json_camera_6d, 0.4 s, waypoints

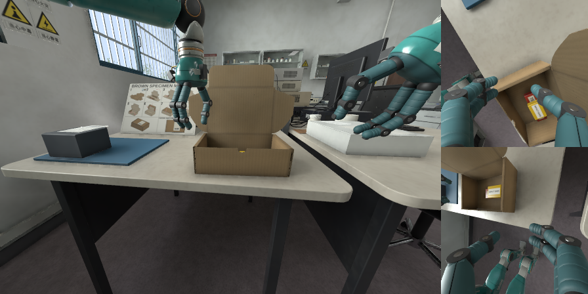R 248 -48 271, -48 72 50, 88 44 20, 48, tips 0 -33 146, 12 33 147, -12 32 147. L -68 -70 399, 1 95 32, 55 -27 79, 55, tips 0 36 145, 12 -36 146, -12 -36 146. Base. Head 7 18. Camera 184, 0 -95 -31
{"right": {"position": [0.248, -0.048, 0.271], "rotation": [0.071, -0.532, 0.844, 0.875, 0.439, 0.203], "gripper": 0.048, "thumb": [0.000, -0.033, 0.146], "index": [0.012, 0.033, 0.147], "middle": [-0.012, 0.032, 0.147]}, "left": {"position": [-0.068, -0.070, 0.399], "rotation": [-0.832, -0.171, 0.528, 0.555, -0.269, 0.787], "gripper": 0.055, "thumb": [0.000, 0.036, 0.145], "index": [0.012, -0.036, 0.146], "middle": [-0.012, -0.036, 0.146]}, "base": [0.000, 0.000, 0.000], "head": [0.119, 0.320]}

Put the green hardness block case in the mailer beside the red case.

{"right": {"position": [0.248, -0.048, 0.271], "rotation": [0.070, -0.531, 0.844, 0.876, 0.438, 0.202], "gripper": 0.048, "thumb": [0.000, -0.033, 0.146], "index": [0.012, 0.032, 0.147], "middle": [-0.012, 0.033, 0.146]}, "left": {"position": [-0.168, -0.076, 0.402], "rotation": [-0.554, -0.255, 0.792, 0.832, -0.180, 0.524], "gripper": 0.055, "thumb": [0.000, 0.036, 0.145], "index": [0.012, -0.036, 0.146], "middle": [-0.012, -0.036, 0.146]}, "base": [0.000, 0.000, 0.000], "head": [0.118, 0.318]}
